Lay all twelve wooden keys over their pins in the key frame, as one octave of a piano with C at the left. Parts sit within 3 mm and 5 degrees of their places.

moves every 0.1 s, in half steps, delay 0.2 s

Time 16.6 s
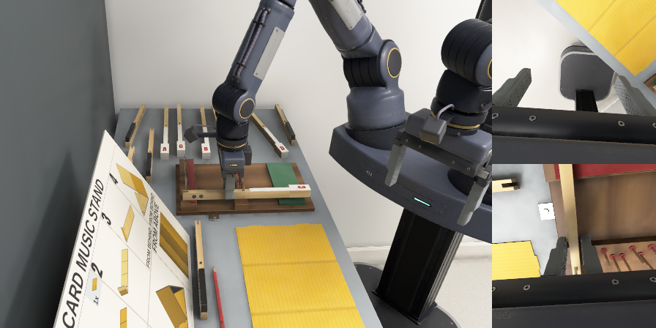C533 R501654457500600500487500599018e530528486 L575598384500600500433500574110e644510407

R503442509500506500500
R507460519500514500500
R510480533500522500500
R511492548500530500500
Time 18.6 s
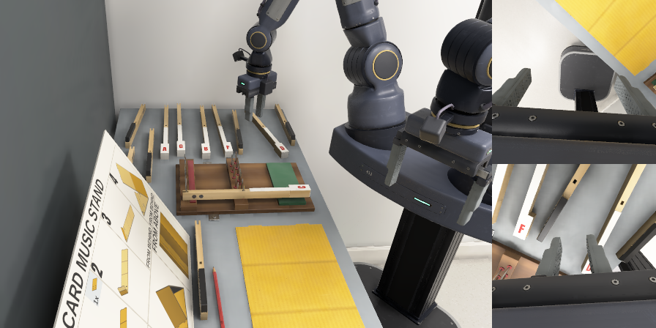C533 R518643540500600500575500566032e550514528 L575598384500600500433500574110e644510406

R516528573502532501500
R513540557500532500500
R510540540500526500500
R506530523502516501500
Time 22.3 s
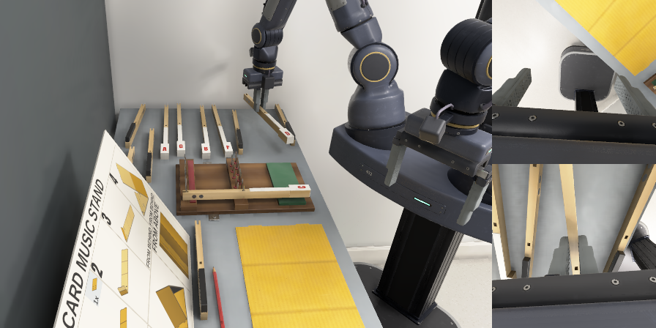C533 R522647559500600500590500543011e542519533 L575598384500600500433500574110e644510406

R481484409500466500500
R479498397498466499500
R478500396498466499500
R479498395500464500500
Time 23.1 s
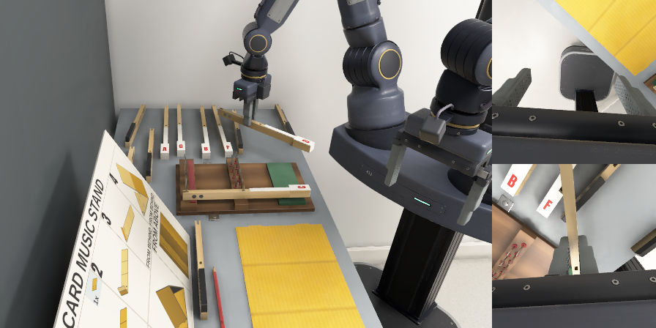C533 R512640515500600500553500585011e549513521 L575598384500600500433500574110e644510407

R479498395499466502500
R478498396497466501500
R476498391497464501500
R478502396500466500500
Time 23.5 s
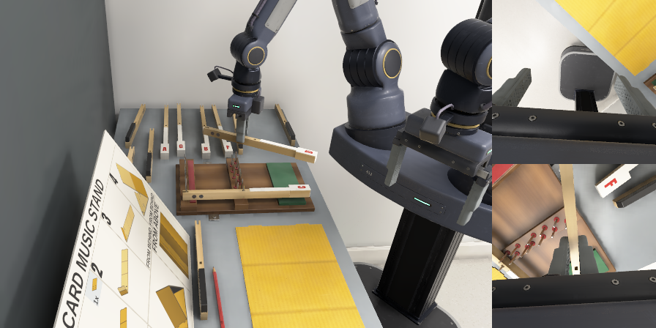C533 R506640491500600500529500596011e543515511 L575598384500600500433500574110e644510407

R480506403500466500500
R484510422499466502500
R488512439499466502500
R492512458498472499500
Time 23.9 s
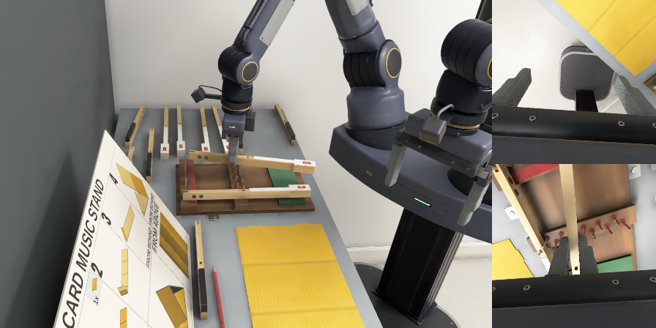C533 R502642471500600500503500600011e537519500 L575598384500600500433500574110e644510407

R495510475498480499500
R498506489
hold
hold
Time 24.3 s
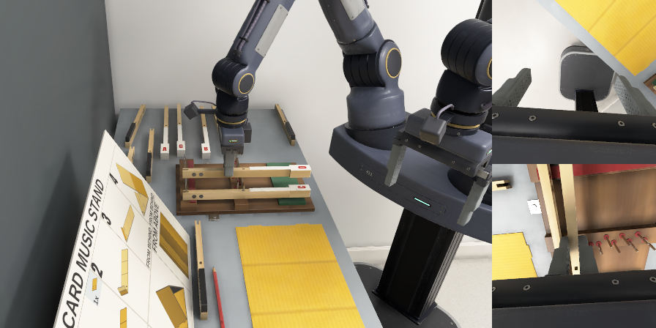C533 R500644464500600500487500599011e534522497 L575598384500600500433500574110e644510407

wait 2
R502500501
R503504502
R503508502
R502510501
R502510501
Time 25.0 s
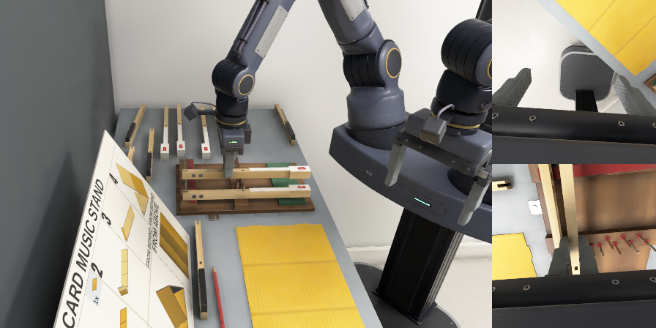C533 R500645464500600500488500599011e533523496 L575598384500600500433500574110e644510407

R502514501
R502522501
R502526501
R500526500
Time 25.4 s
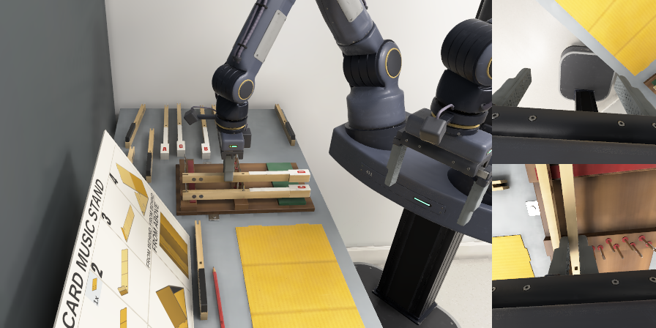C533 R500648464500600500488500599011e532524495 L575598384500600500433500574110e644510407

R502524501500498500510
R502512501499498502507
hold
hold
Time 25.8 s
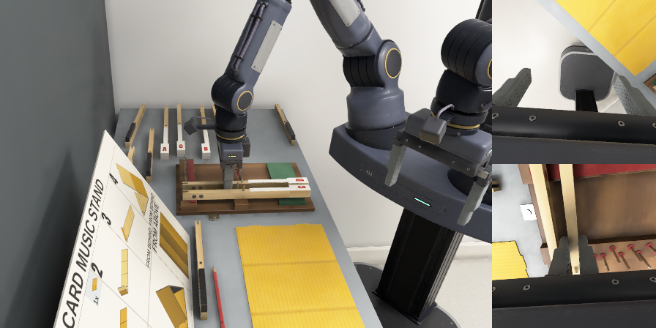C533 R500654464500600500487500599011e529527492 L575598384500600500433500574110e644510407

hold
hold
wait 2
R502468501
R502440501500502500514
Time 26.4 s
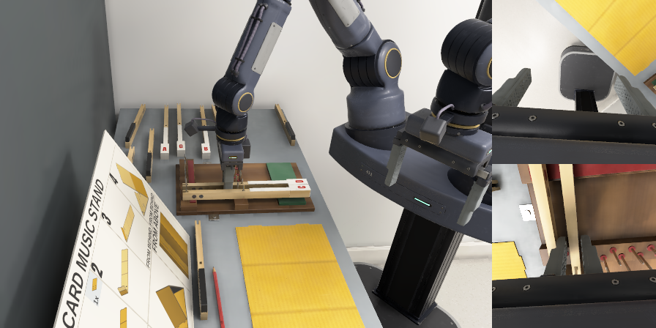C533 R500654464500600499487501599018e529527492 L575598384500600500433500574110e644510407

R498442503500510500500
R492462504501518498500
R479480506500526500500
R471494512500534500500
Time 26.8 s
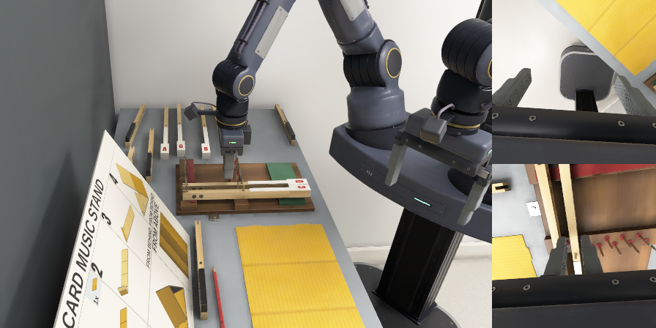C533 R500644464500600499492501600019e534522496 L575598384500600500433500574110e644510407

R461498515500538500500
R452498518500538500500
R443500520500538500500
R438500524502538501500
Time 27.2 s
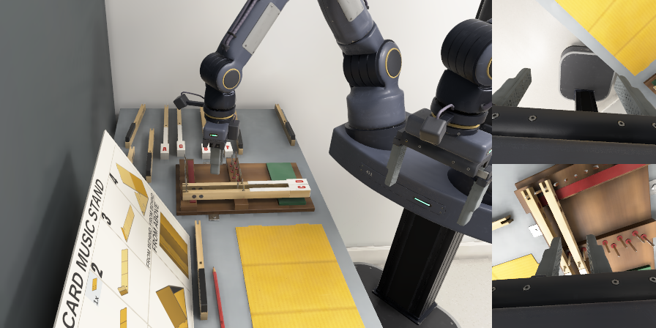C533 R492643467500600499517501598032e533523496 L575598384500600500433500574110e644510407

R437498523502538501500
R440498522500538500500
R438498524500538500500
R437498523499538502500
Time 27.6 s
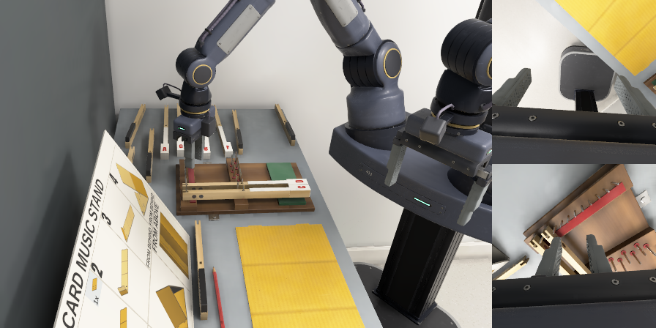C533 R478643472500600500545500589032e529527495 L575598384500600500433500574110e644510407

R437498523499538502500
R437500523500538500500
R438498521500538500500
R438498521501538503500
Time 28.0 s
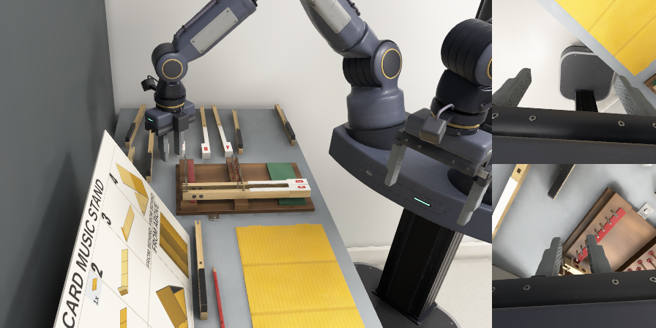C533 R464643477500600500569500572032e523533494 L575598384500600500433500574110e644510407

R437498523501538503500
R440500522500538500500
R443508520500538500500
R449516519499538502500
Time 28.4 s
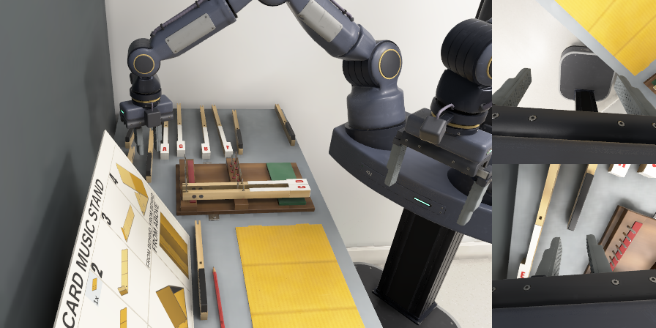C533 R450643482500600500587500549032e517541493 L575598384500600500433500574110e644510407

R458528516501538503500
R467538514502536501500
R478538507500528500500
R488532507499522502500
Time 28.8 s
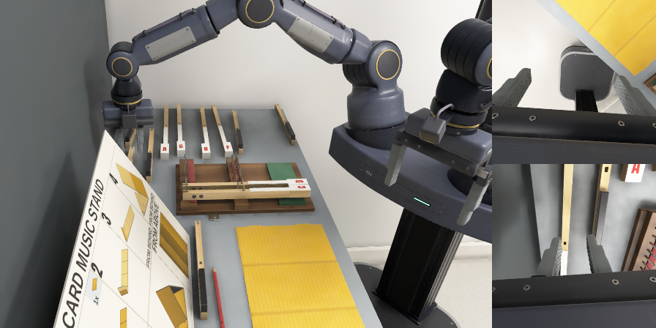C533 R439648485500600501598500522032e510552492 L575598384500600500433500574110e644510407

R496516502499512502500
hold
hold
hold
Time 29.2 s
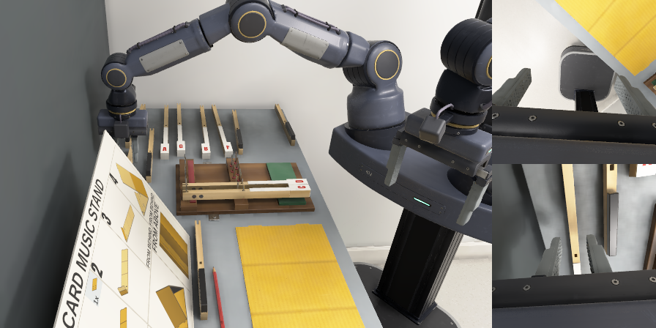C533 R437654486500600500600500508032e507560492 L575598384500600500433500574110e644510407

R503514499
R503532499
R502538501
R502530501
R503516499
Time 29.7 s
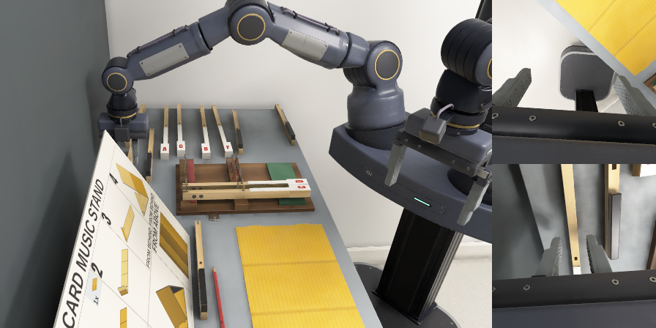C533 R437658486500600500600500509032e506563492 L575598384500600500433500574110e644510407

hold
hold
R502496501500500500468
hold
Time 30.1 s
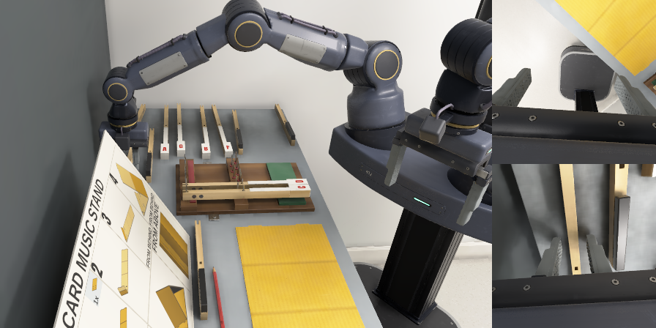C533 R437662486500600500600500509032e505565492 L575598384500600500433500574110e644510407

hold
hold
hold
hold
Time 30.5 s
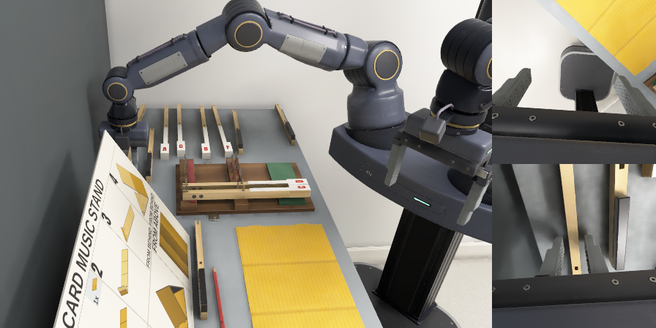C533 R437662486500600500600500509012e505565492 L575598384500600500433500574110e644510407

R503498499
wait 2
R503474499
R504448501
R507430500502492501500
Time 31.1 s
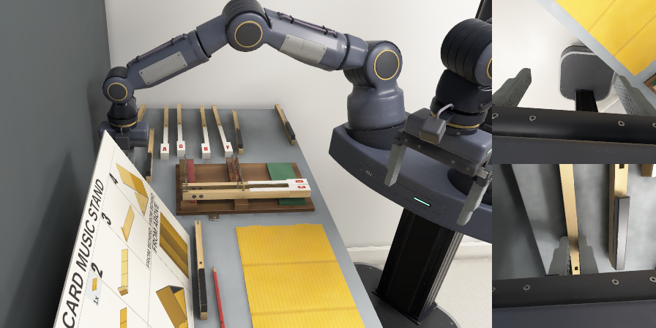C533 R437661486500600500600500509011e505565492 L575598384500600500433500574110e644510407

R514428497500482500500
R521428494500472500500
R530434494500466500500
R543460490500464500500
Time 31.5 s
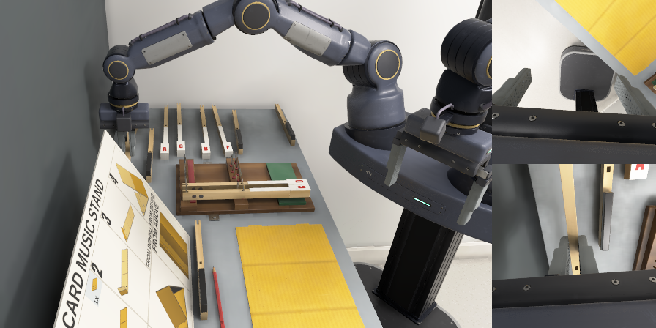C533 R438647486500600500598500518011e509556492 L575598384500600500433500574110e644510407

R551486488500462500500
R559496487500462500500
R564498487500462500500
R565498485501462498500
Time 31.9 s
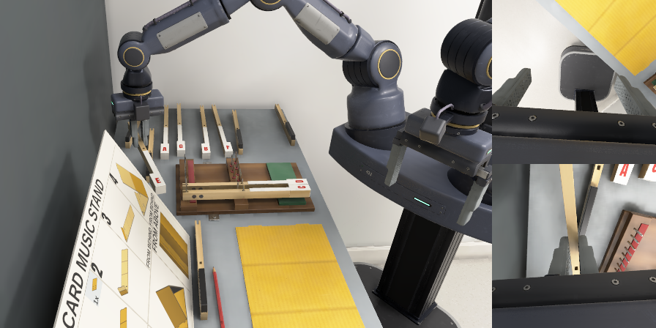C533 R448640484499600500589501545011e515543493 L575598384500600500433500574110e644510407

R566498484501462498500
R565496485500462500500
R565496485498462499500
R565498485498462499500
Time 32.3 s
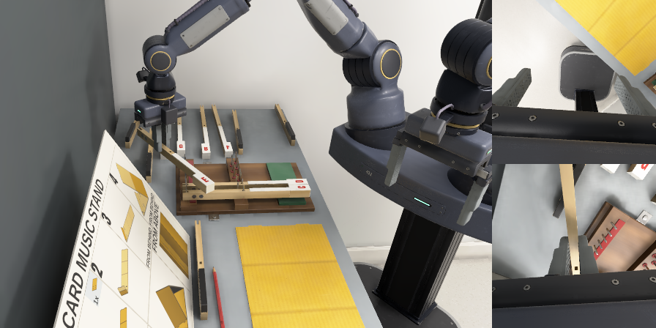C533 R463640480499600500570500572011e523532495 L575598384500600500433500574110e644510407

R566498484500462500500
R568498485500462500500
R568498485501462498500
R564498487501464498500
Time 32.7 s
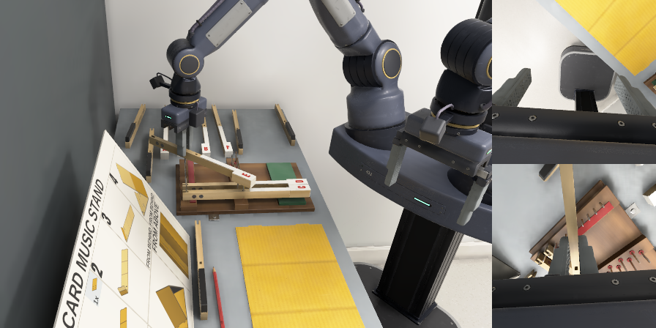C533 R476640477499600500549501587011e528527497 L575598384500600500433500574110e644510407

R565498485500462500500
R559500487500462500500
R555504489500462500500
R547510490499462497500
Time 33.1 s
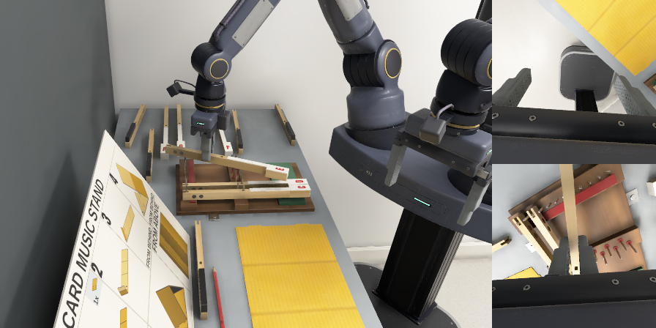C533 R489640473499600500522500597011e533522499 L575598384500600500433500574110e644510407

R536514493499464497500
R522514496500470500500
R514510497500478500500
R508504498500490500500
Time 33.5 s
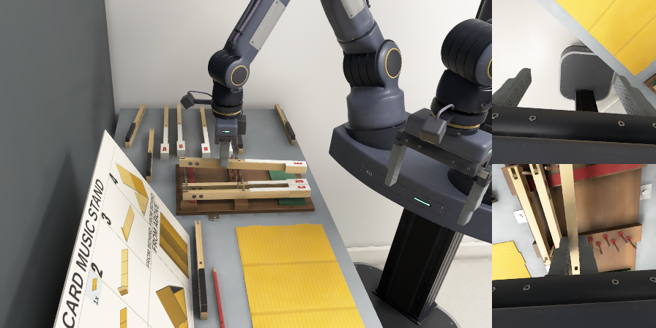C533 R498643471500600500494500600011e535521500 L575598384500600500433500574110e644510407

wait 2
R502498501
hold
R502502501
R502504501
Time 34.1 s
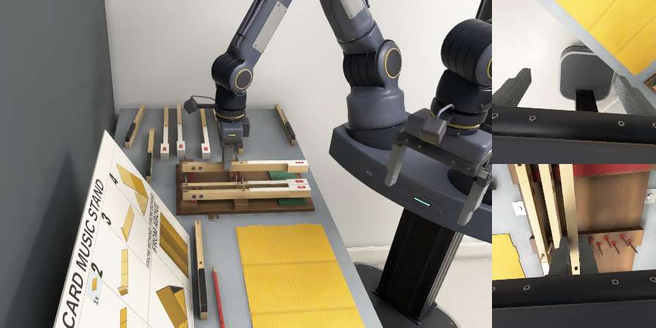C533 R499644471500600500487500599011e535521500 L575598384500600500433500574110e644510407

R502508501
R502510501
R502510501
R502512501
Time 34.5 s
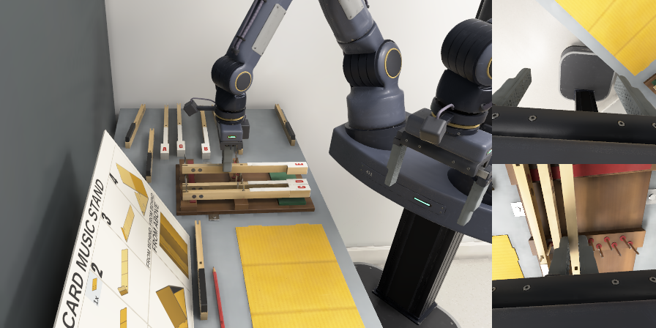C533 R499646471500600500487500599011e534522499 L575598384500600500433500574110e644510407

R502520501
R502528501
R502528501
R502522501500500500510
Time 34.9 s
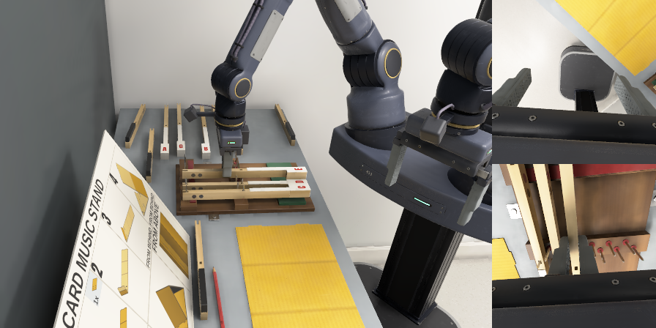C533 R499650471500600500487500599011e532524497 L575598384500600500433500574110e644510407

R502512501500500500507
hold
hold
hold
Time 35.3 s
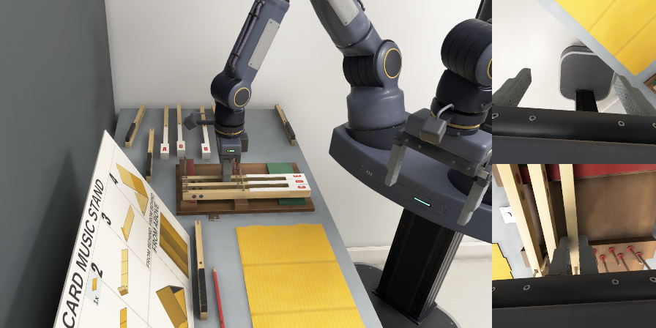C533 R499654471500600500487500599011e529527495 L575598384500600500433500574110e644510407

hold
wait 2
R502466501
R502438501499500502514e530468534
R503442507499508502500
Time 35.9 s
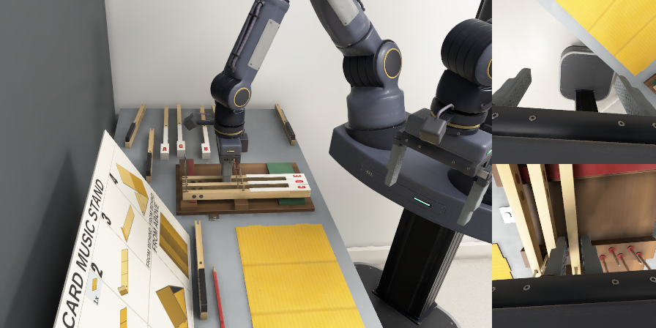C533 R499653471500600500487500599018e529527495 L575598384500600500433500574110e644510407

R501462517500516500500
R497482529501526498500
R496494543500532500500
R494498563500536500500
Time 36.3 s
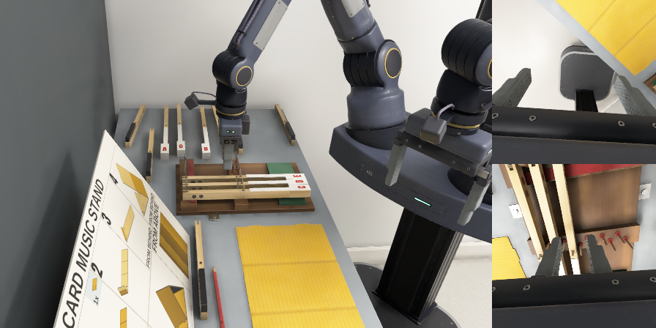C533 R499643473500600500495500600032e535520501 L575598384500600500433500574110e644510407

R494498578500536500500
R493498587500536500500
R493498594500536500500
R492500595500536500500
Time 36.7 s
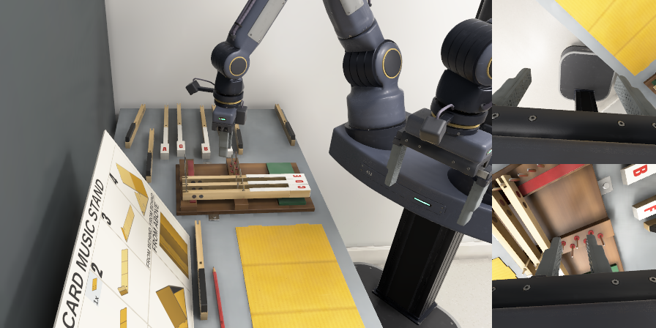C533 R497643491500600500526500597032e537519509 L575598384500600500433500574110e644510407

R491500597500536500500
R491498597502536501500
R492498595502536501500
R491498597500536500500
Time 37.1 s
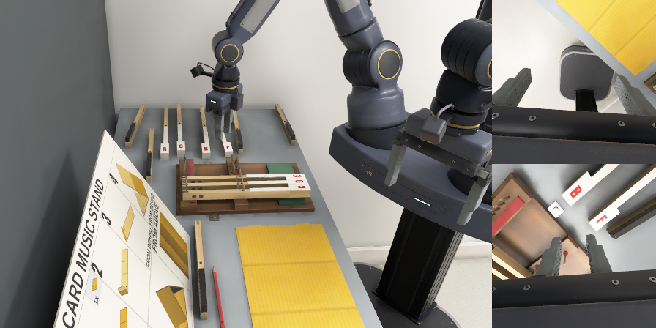C533 R495643509500600500548500588032e538518515 L575598384500600500433500574110e644510407

R492498598500536500500
R492498595500536500500
R491498593500536500500
R492498595502536501500
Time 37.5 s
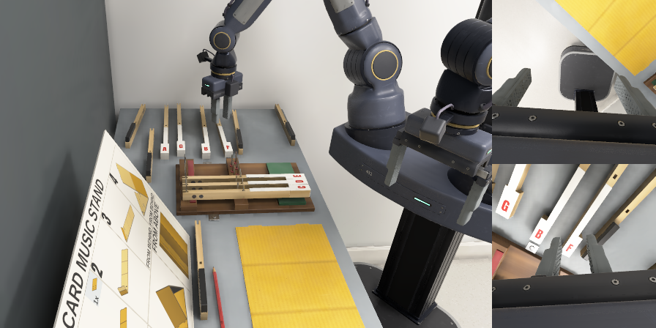C533 R493643530500600500570500571032e538519522 L575598384500600500433500574110e644510407

R493500594502534501500
R493508587500534500500
R495516580500536500500
R495528566502536501500
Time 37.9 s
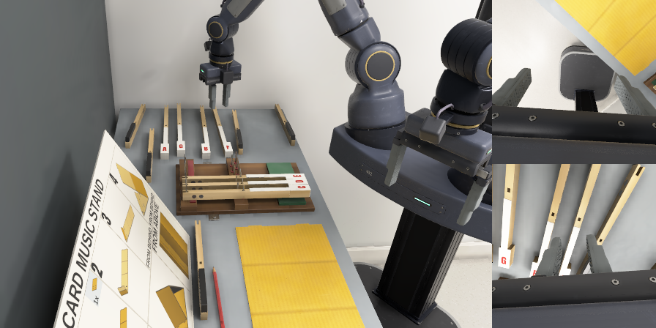C533 R491643551500600500587500549032e535522527 L575598384500600500433500574110e644510407

R496538553502536501500
R498538535500528500500
R501530520500520500500
R503516509
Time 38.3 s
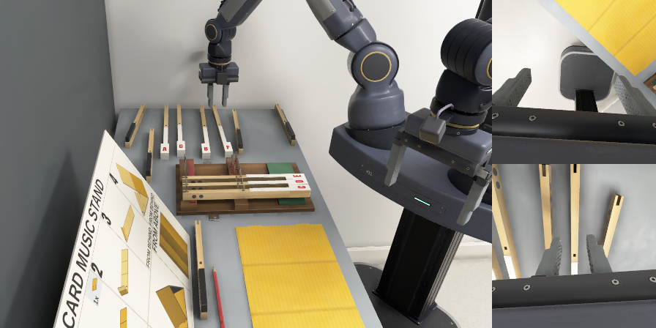C533 R490650565500600500597500525032e528530532 L575598384500600500433500574110e644510406

hold
hold
hold
R501512498
R503526499
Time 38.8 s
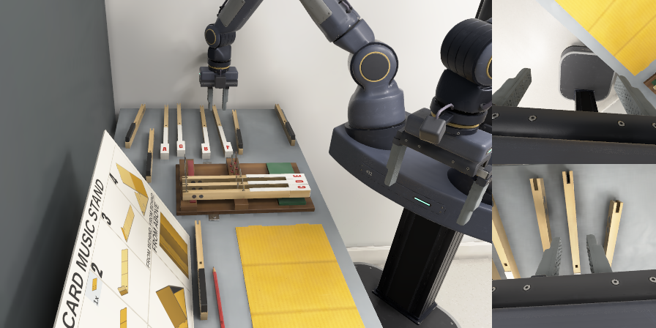C533 R490653566500600500598500518032e525533533 L575598384500600500433500574110e644510407

R502530501
R502524501
R503512499
hold
